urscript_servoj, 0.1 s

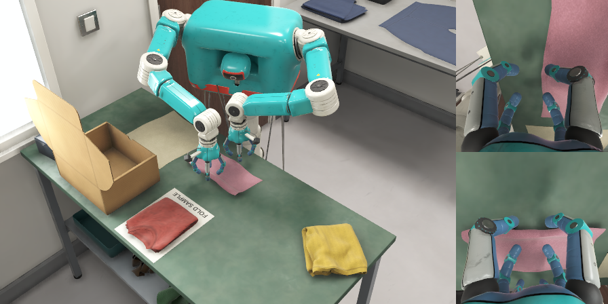R joints 93 12 -91 64 -85 74 52, 489 28 45, 3 -2 -100, -95 -30 -2, 53, tips 0 -34 123, 33 0 123, 0 33 123, -33 0 123. L joints 84 40 -89 115 -96 75 110, 355 99 40, -3 2 -100, 96 29 -2, 52, tips 0 33 123, 33 0 123, 0 -33 123, -33 0 123. Torso joints 412. Base. Camera 1713 574 1257, -71 -27 -64, -34 94 -3
servoj([1.6232, 0.2080, -1.5795, 1.1184, -1.4824, 1.2979, 0.9156]) # right
rq_move(148) # right
set_thumb([0.000, -0.034, 0.123]) # right
set_index([0.033, 0.000, 0.123]) # right
set_middle([0.000, 0.033, 0.123]) # right
set_ring([-0.033, 0.000, 0.123]) # right
servoj([1.4720, 0.6894, -1.5452, 2.0062, -1.6807, 1.3143, 1.9178]) # left
rq_move(149) # left
set_thumb([0.000, 0.033, 0.123]) # left
set_index([0.033, 0.000, 0.123]) # left
set_middle([0.000, -0.033, 0.123]) # left
set_ring([-0.033, 0.000, 0.123]) # left
set_torso([0.412])
set_base([0.000, 0.000, 0.0000])

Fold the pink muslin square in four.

servoj([1.6185, 0.2039, -1.5820, 1.1107, -1.4849, 1.2938, 0.9118]) # right
set_ring([-0.034, 0.000, 0.124]) # right
servoj([1.4693, 0.6879, -1.5471, 2.0033, -1.6843, 1.3125, 1.9161]) # left
rq_move(148) # left
set_base([0.000, 0.000, 0.0001])
